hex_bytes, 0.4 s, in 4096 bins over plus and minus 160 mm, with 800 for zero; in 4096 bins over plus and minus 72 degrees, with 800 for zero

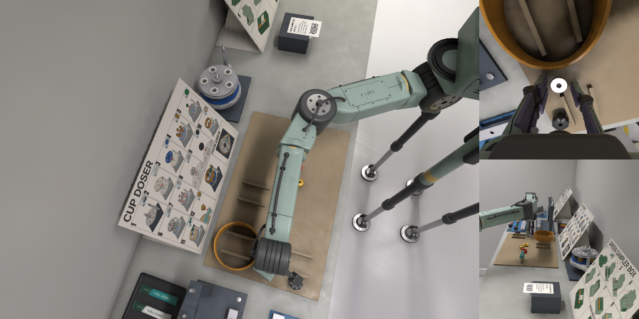R 21 926 63, 0 100 0, 60 0 80, 42. Base. Camera 961, -6 92 38, 100 7 0

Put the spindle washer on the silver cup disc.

7FC8008397FE7FF7F2D1B800800800
